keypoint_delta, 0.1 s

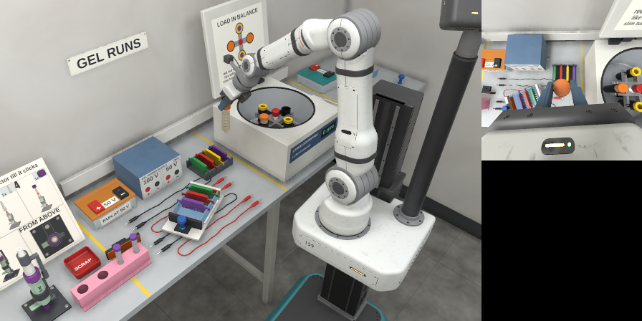R -48 787 1269, -43 83 35, 62 0 78, 34. Base. Camera 1117, 0 63 78, 100 0 0

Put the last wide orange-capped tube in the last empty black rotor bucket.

R534499539508500518510500504 B500500500
